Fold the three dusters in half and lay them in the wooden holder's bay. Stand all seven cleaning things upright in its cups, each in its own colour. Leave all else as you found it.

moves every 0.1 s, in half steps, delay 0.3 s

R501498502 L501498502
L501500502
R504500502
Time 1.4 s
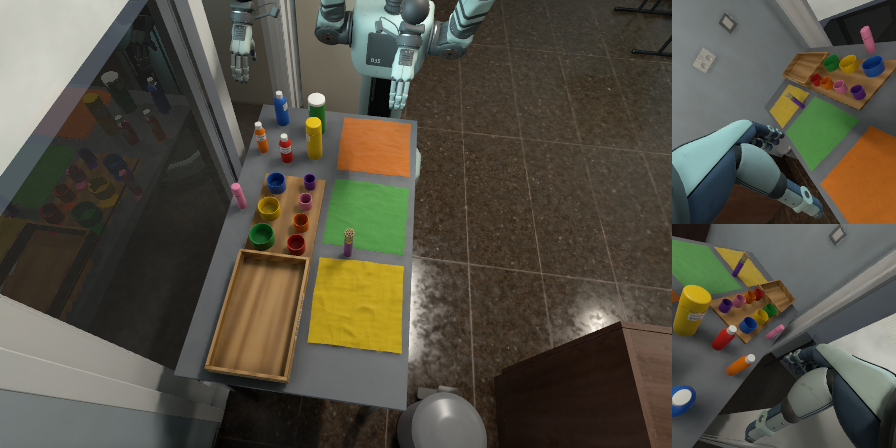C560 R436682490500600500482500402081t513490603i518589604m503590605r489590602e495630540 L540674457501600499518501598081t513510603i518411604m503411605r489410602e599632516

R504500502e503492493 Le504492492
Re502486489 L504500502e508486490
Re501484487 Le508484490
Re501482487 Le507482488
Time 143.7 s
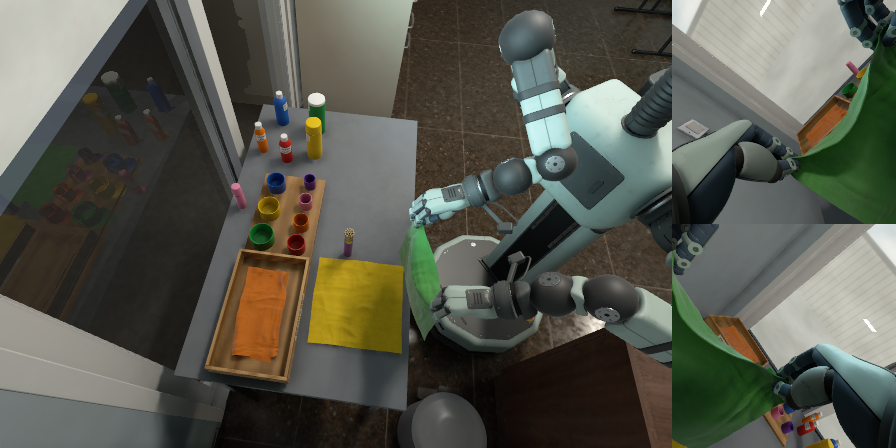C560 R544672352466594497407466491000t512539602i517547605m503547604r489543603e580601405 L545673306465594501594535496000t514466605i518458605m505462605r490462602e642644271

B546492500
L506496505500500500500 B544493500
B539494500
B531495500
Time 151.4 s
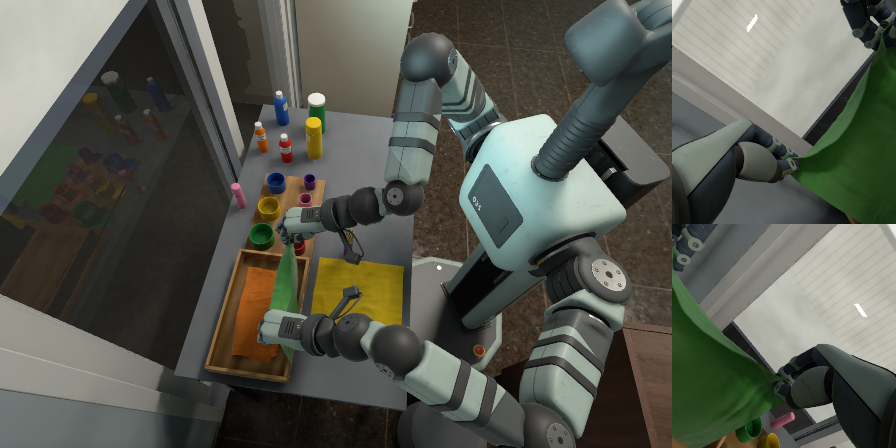C560 R473675342466594502406466507000t513539602i517547605m503547604r489543603e536600388 L467674296466594507592534480000t513466605i518458605m505462605r490462602e564644253

R495528503 L495528503
R498532504 L498530504
R495530503501500502500 L495530503
R489526505 L488526503
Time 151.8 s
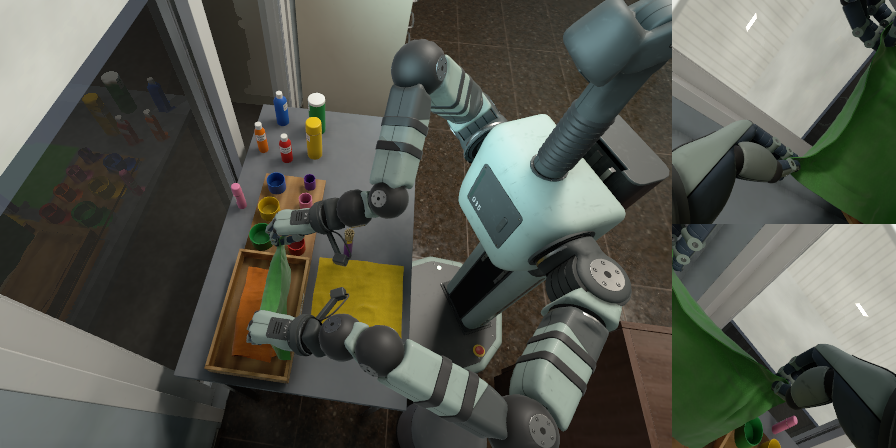C560 R469680343466594502406466507000t513539602i517547605m503547604r489543603e533603387 L463679297467594507592534480000t513466605i518458605m505462605r490462602e562646255

R478518507 L480518506499500503500
R472514509499500503500 L471512507
R470512509 L470510509499500503500
R470514509 L471512507
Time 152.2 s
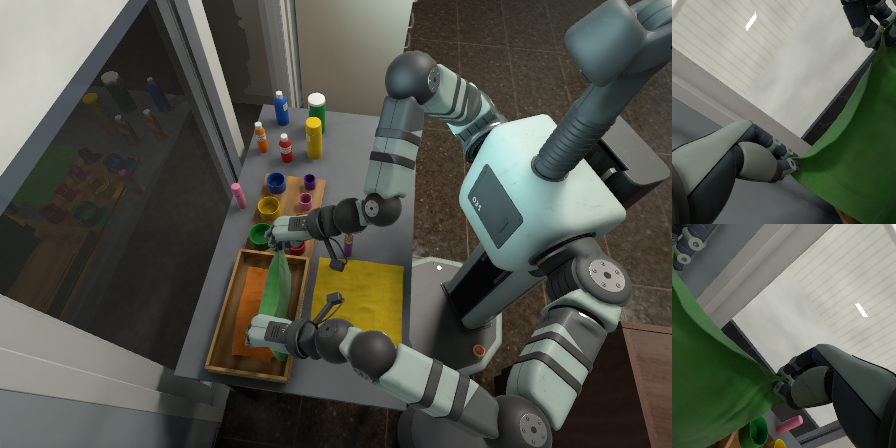C560 R466685343466594503406466507000t513539602i517547605m503547604r489543603e530607385 L460684297466594507592535480000t513466605i518458605m505462605r490462602e560649256

R471514507499500503500 L473514506501498502500
R473516506 L473516506502498503500
R475516505501500502500 L473518506501500504500
R474518508501500502500 L475518505e477520523
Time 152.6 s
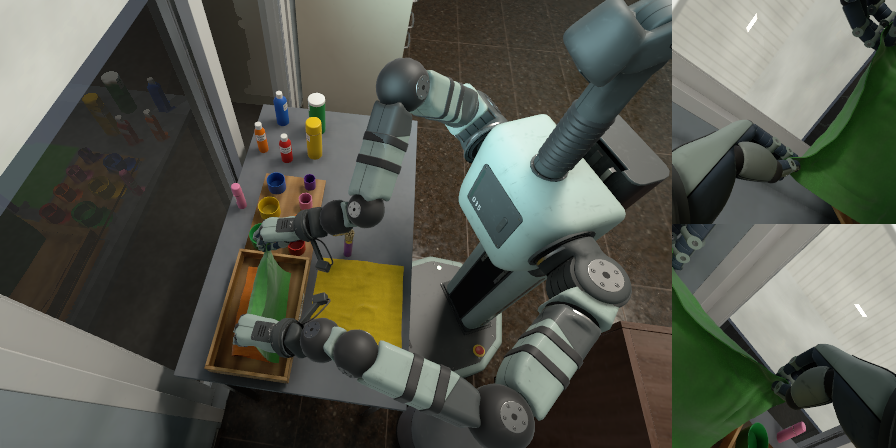C560 R459689344464593502407464507000t513539602i517547605m503547604r489543603e527610385 L453687298465593507591536481000t513466605i518458605m505462605r490462602e556650260

R476520507501500504500 L476520507499500503500
R477524506 L477524506
R479524505499498503500 L479524505499500503500
R480524506499498503500 L480524506
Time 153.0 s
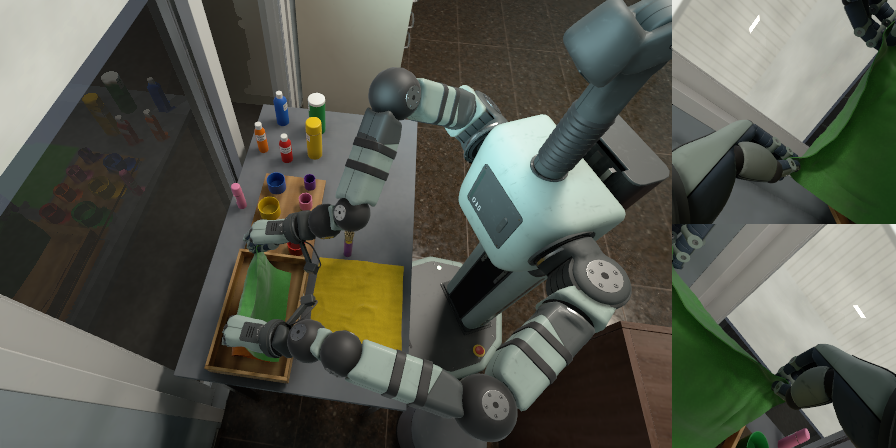C560 R453693345463593503408462507000t513539602i517547605m503547604r489543603e524615385 L447692299463593508591538481000t513466605i518458605m505462605r490462602e552654264

R478524507499500503500 L480524506501500504500
R478524507 L480522506
R479526505499500503500 L481524503
R481526503501500504500 L479526505499500503500
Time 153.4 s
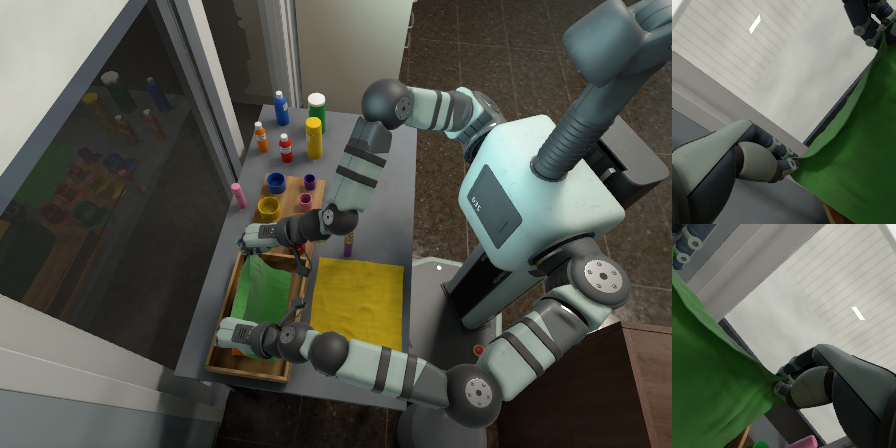C560 R448698346461592503408461506000t513539602i517547605m503547604r489543603e521620384 L442697300461592508590540481000t513466605i518458605m505462605r490462602e549657268

R483528504e481536501 L482528505
R485528506e479536505 L486528505501500502500
R483528507 L486528505501500502500
R485528506499500503500 L486528505499500503500
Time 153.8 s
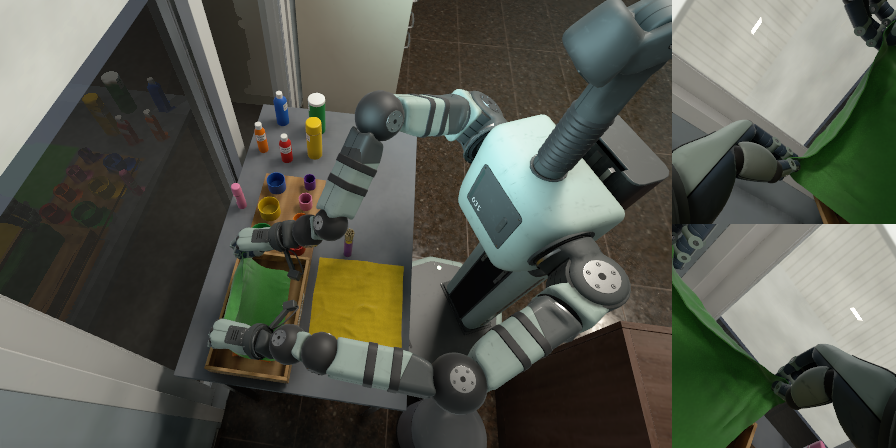C560 R443704346459591503409459506000t513539602i517547605m503547604r489543603e518626383 L437703301460591508589541481000t513466605i518458605m505462605r490462602e546660273

R486526505 L488526503
R489524502 L489522502
R492518503 L492518503
R495512503 L498512504501500502500
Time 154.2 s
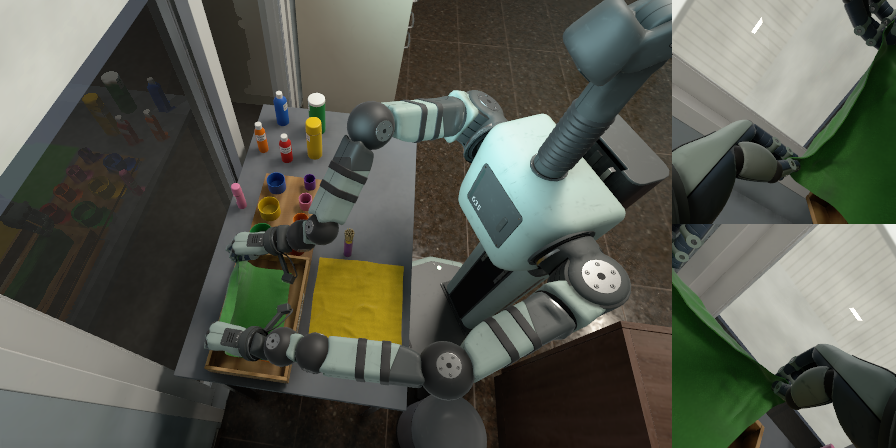C560 R439711347458591503409458506000t513539602i517547605m503547604r489543603e515632383 L433710301459591508589542481000t513466605i518458605m505462605r490462602e543664279

hold
L504498499
hold
hold
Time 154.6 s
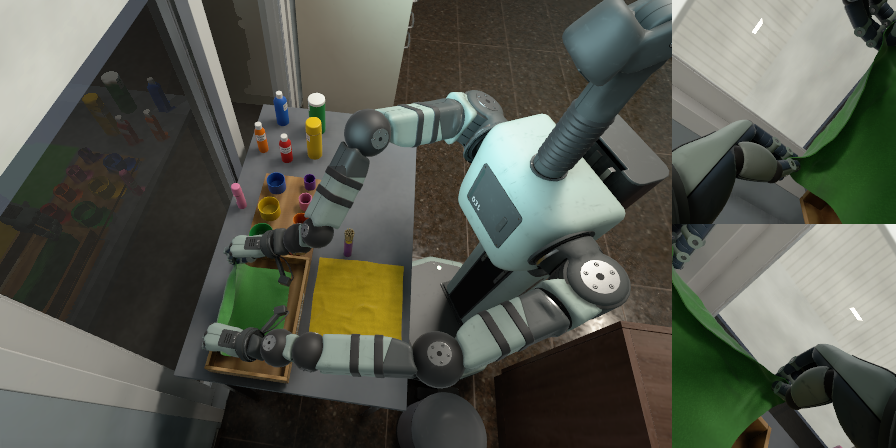C560 R438714348458591503409458506000t513539602i517547605m503547604r489543603e514635382 L431713302459591509589542481000t513466605i518458605m505462605r490462602e542666282

L504498502
hold
hold
R503498501 L506498501
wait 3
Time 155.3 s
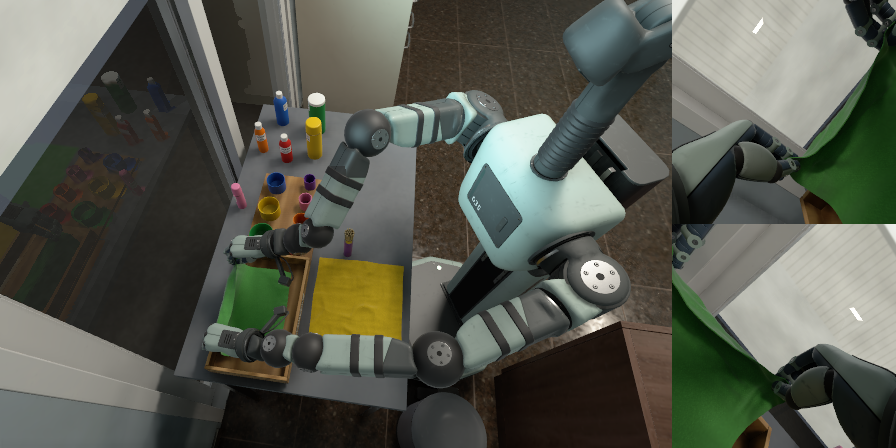C560 R438714347458591503409458506000t513539602i517547605m503547604r489543603e514635382 L431713302458591509589542481000t513466605i518458605m505462605r490462602e542666282

R508500502 L510500500
R513502501501500502500 L514504500
R520504501 L521508498
R527508501 L528510498
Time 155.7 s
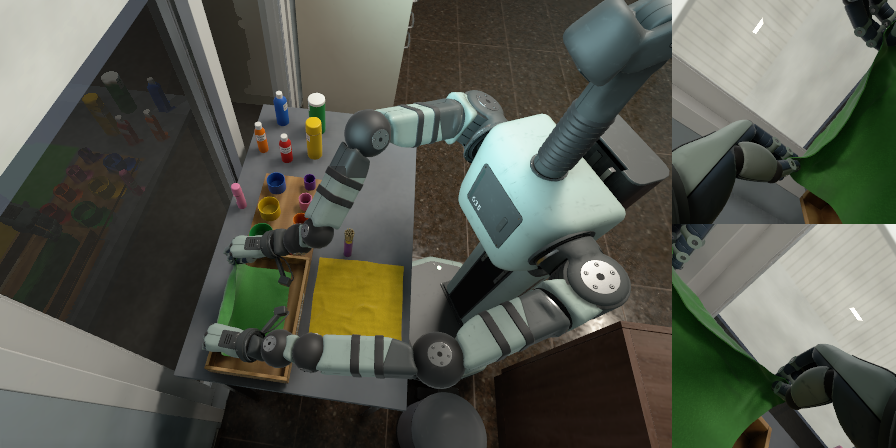C560 R438714347458591503409458506000t513539602i517547605m503547604r489543603e515635382 L432713301458591509589542481000t513466605i518458605m505462605r490462602e542666281

R532510500 L532510498e520516469
R533510499 L534510496
R533510499 L534510496
R533510499 L535510498
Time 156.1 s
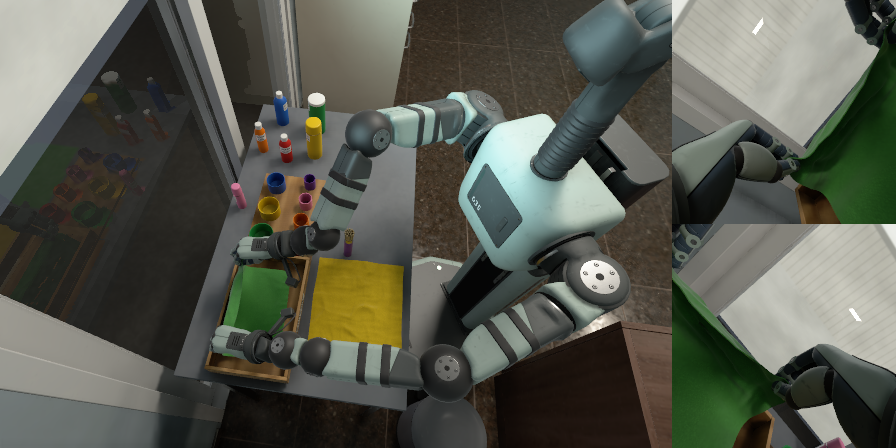C560 R443716347458591503410458506000t513539602i517547605m503547604r489543603e515634381 L437715301458590509589543481000t513466605i518458605m505462605r490462602e546668275

R532512498 L534512496
R532512498 L534512496499500498500
R531514496 L532514498
R529518497 L530516499
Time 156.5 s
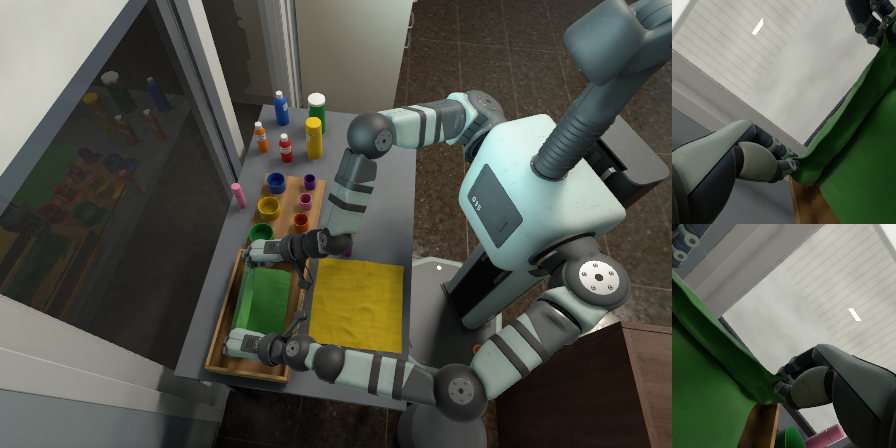C560 R450718347458591503410458506000t513539602i517547605m503547604r489543603e516635380 L443718300458590509589543481000t513466605i518458605m505462605r490462602e551669268

R529520497 L529520497
R528520498 L529520497
R528522498 L528520498
R526522499 L526522499
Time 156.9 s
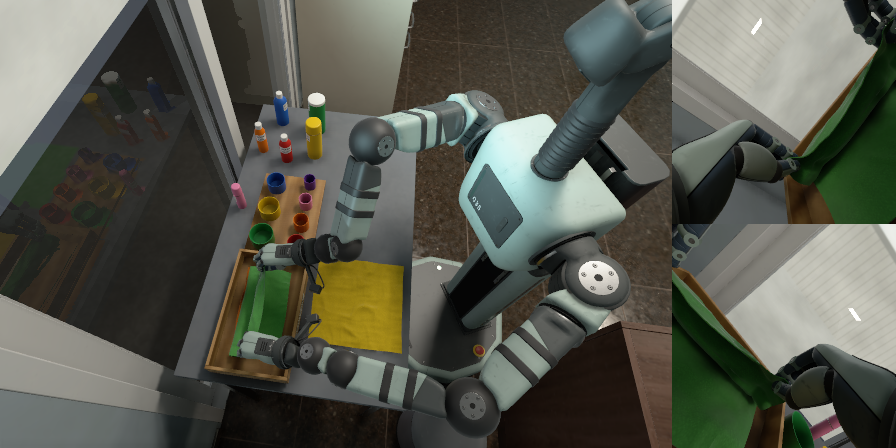C560 R456722346458591503410458506000t513539602i517547605m503547604r489543603e516637377 L450722299459591508589542481000t513466605i518458605m505462605r490462602e555671263

R523524499 L523524499
R522526500 L521524498
R519524499 L520524501e512522497
R517522500 L519524499
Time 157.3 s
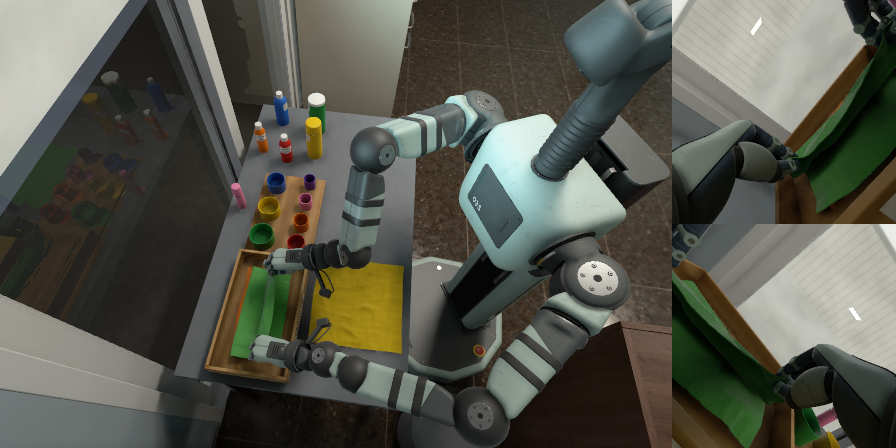C560 R461727345458591503410458506000t513539602i517547605m503547604r489543603e517640375 L455727298459591508589542481000t513466605i518458605m505462605r490462602e558673260

R514516500 L514516500
R510510500 L510508500
hold
R502502503 L504500502
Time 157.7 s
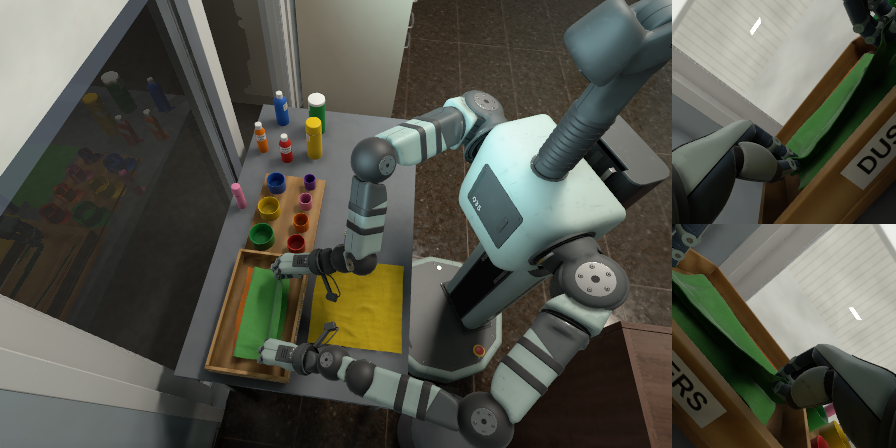C560 R465732344458591503410458506000t513539602i517547605m503547604r489543603e518645372 L458732298459591508589542481000t513466605i518458605m505462605r490462602e561676259

R502500503
hold
L501498502
hold
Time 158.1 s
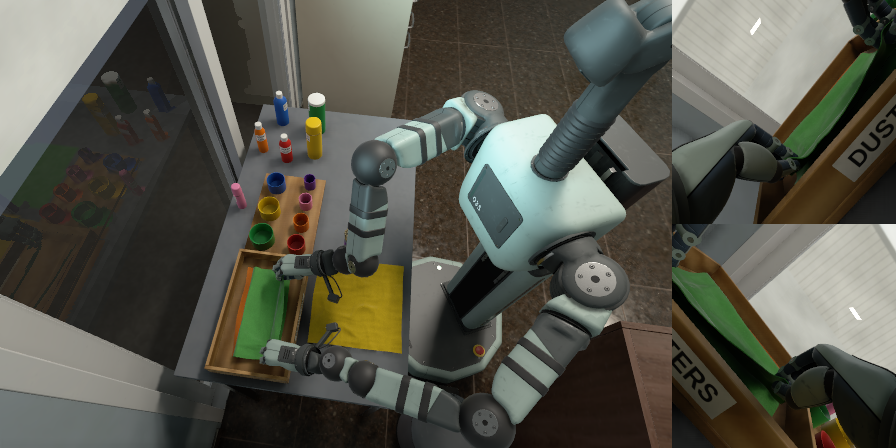C560 R465733344458591503410458506000t513539602i517547605m503547604r489543603e518645372 L459733298459591508589542481000t513466605i518458605m505462605r490462602e561677258

L499498503
hold
L499498503
hold
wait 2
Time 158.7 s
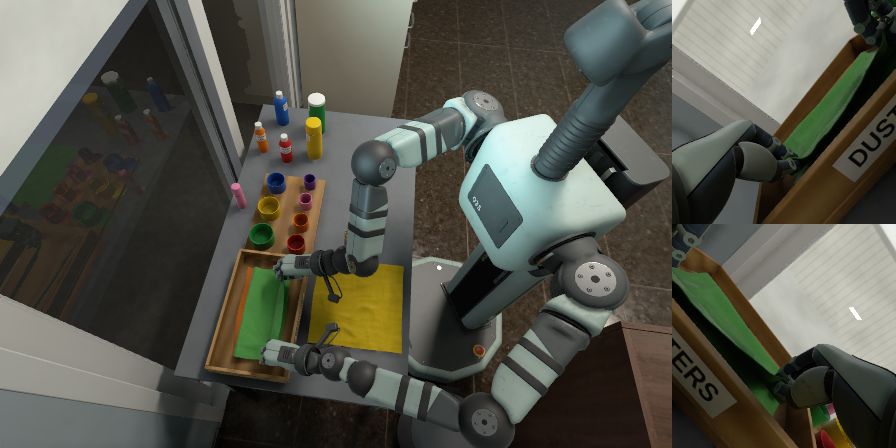C560 R465733344458591503410458506000t513539602i517547605m503547604r489543603e518645372 L459733298459591508589542481000t513466605i518458605m505462605r490462602e561677259

Rt502508496i500491496m500498499r500501500 Lt501482492i499512495m499505497r500498500
R504496502t501498500i501499499m500503501r500507500 L504496502t500494497i500499500m498496500r500493500
Rt500486502i501507500m500509501r500509500 Lt499508499i500489500m499486500r499484501
Rt500482503i500510500m500510501r500512500 Lt500513500i500485501m499482501r499484500
R501496502498500501500t500484503i500510501 L501496502t500514500i500484499m500483500r500490500
R502496503t500492501i500505500r500506500 L502496503t500508500i500491499m500491500r501493500
R502496503i500502500 L502496503501500502500t500503500i500497499m500497500
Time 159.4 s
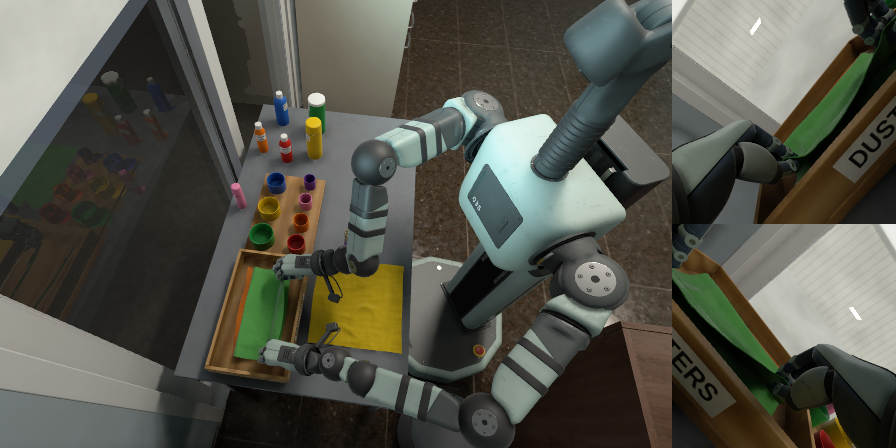C560 R465733344458591503410458506007t513532603i518551605m503553605r489550602e518645372 L459732298459591508589542481003t513469604i517453606m504454605r489451603e561677258

R504494502 L504496502i500501500
R508490502 L508492502499500498500
R513486501501498497500 L514486500499500496500
R519478499498498494500 L519476499499500496500
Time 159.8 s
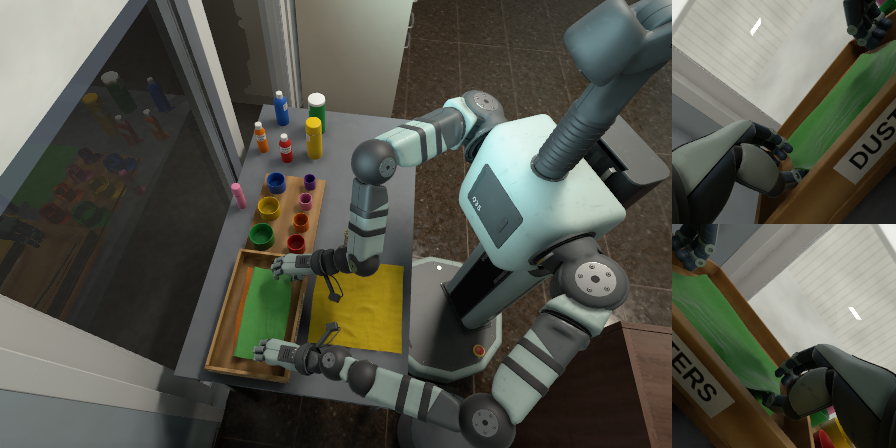C560 R465732344458590503410457506024t513521604i518558605m503557605r489558602e518644372 L459732298458591509589543481025t513479604i517442605m504442605r490442603e562676258

R523468499499500491500 L523466499498500494500
R521456498499500491500 L520456501498500489500
R516450499498500489500 L514448500498500489500
R516450502499502488500 L513448501498500489500
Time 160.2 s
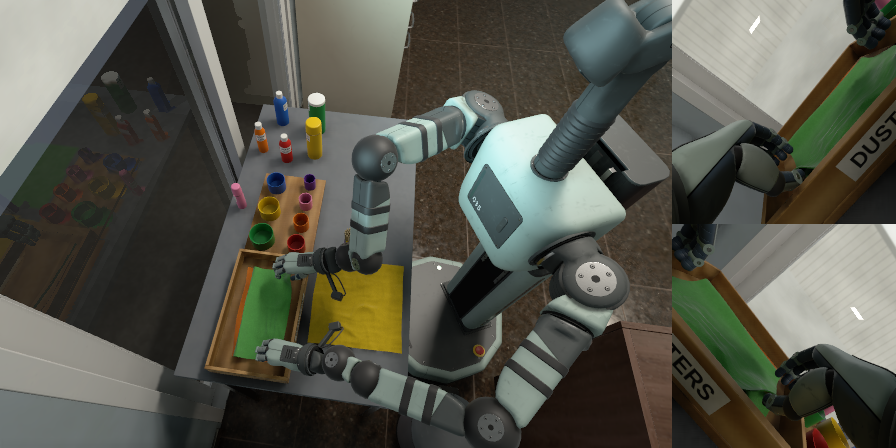C560 R468729344460592502408460506024t513521604i518558605m503557605r489558602e518639373 L462729297461592508590540481024t513479604i517443605m503442605r490442603e564673255

R517450500499500488500 L516450502497500488500
R521452498498500487500 L522452500497500488500e498470497
R525454498497500485500 L526452499497500485500e501472494
R529456497500500486500 L528454498497500485500
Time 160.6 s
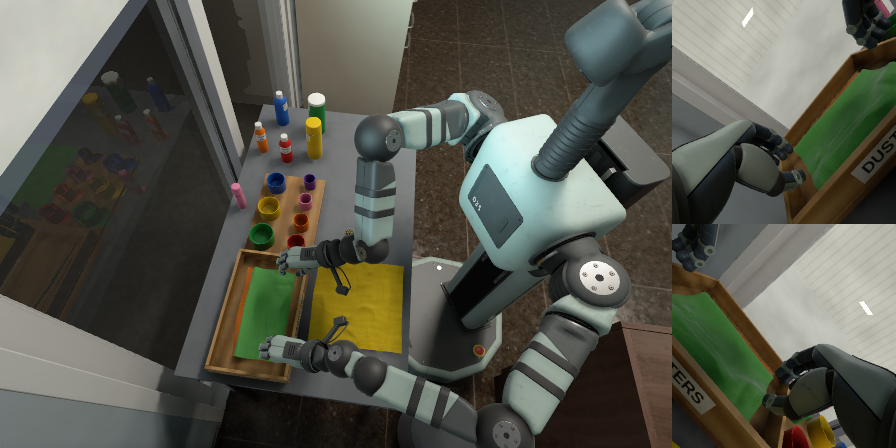C560 R472719343468595502406467506024t513521604i518558605m503557605r489558602e519628378 L465718297468595507593533481024t513479604i517443605m503442605r490442603e563664253

R530456499498500487500e505468525 L528456498497500485500
R529460500498500487500 L529460500497500488500
R524464500499500488500e513470515 L526462499497500488500
R519472499499500491500e518472505 L520470501498502489500
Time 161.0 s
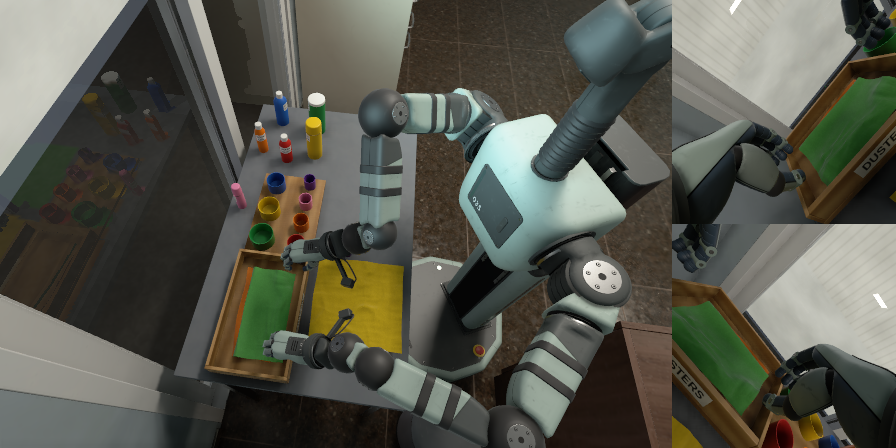C560 R478709343477597501403477506024t513521604i518558605m503557605r489558602e521619384 L471709296478597505595523480024t513479604i517443605m503442605r490442603e564658252

R513480498498500494500e516478502 L513480501
R507490500 L508490502
R504496502
hold
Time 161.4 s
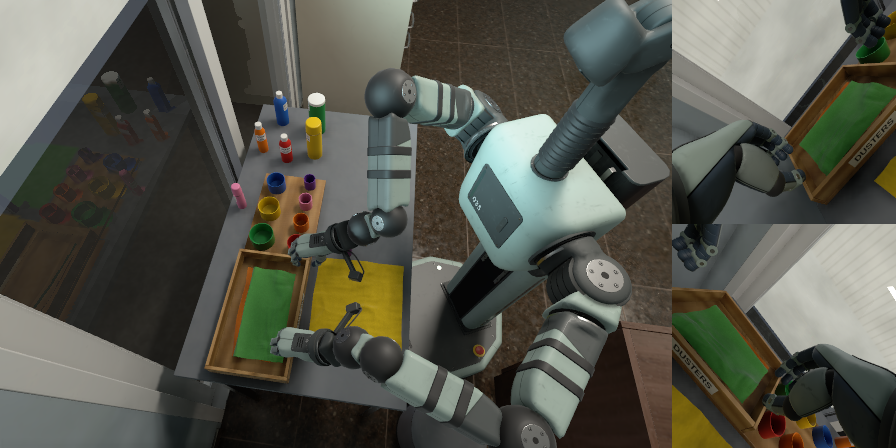C560 R482702342485599500401485506024t513521604i518558605m503557605r489558602e524613386 L476702296486599503597515479024t513479604i517443605m503442605r490442603e564653252

L499500503499500498500
hold
hold
hold
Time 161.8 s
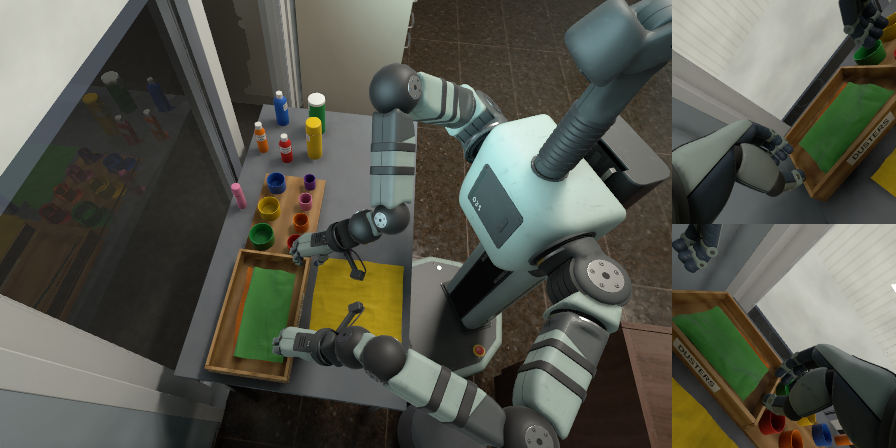C560 R483701342486599500401486506024t513521604i518558605m503557605r489558602e525612386 L477701295486599503597514479024t513479604i517443605m503442605r490442603e564652252

B492497499
B479492498
R506496505500500500500 B465486497
L512488511 B454482496
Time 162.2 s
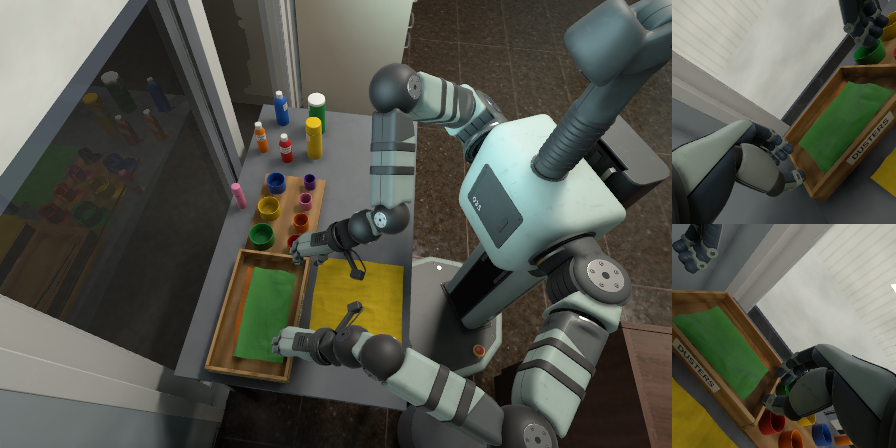C560 R483701342485599500401485506024t513521604i518558605m503557605r489558602e525612387 L476702295487599503597514479024t513479604i517443605m503442605r490442603e565652253

B447480495
B446480495
B450481496
B459484496
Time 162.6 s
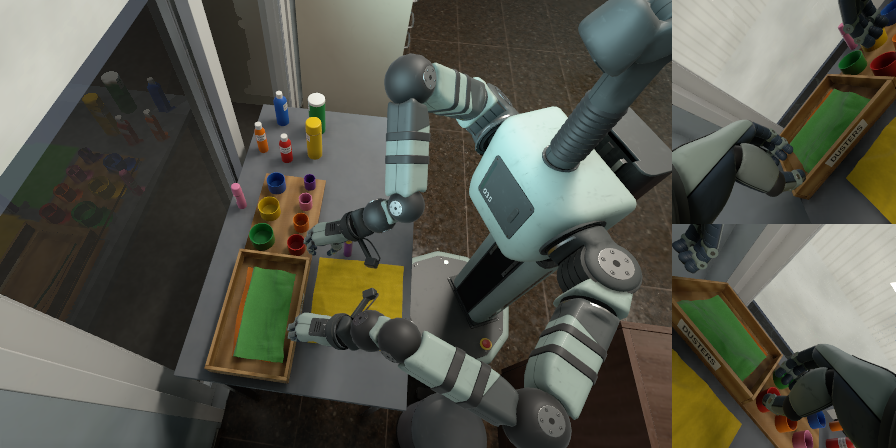C560 R496701354486599501401486507024t513521604i518558605m503557605r489558602e541612400 L489701307487599503597514478024t513479604i517443605m503442605r490442603e579652265

B471489497
B485495499
B492501502
B485505507
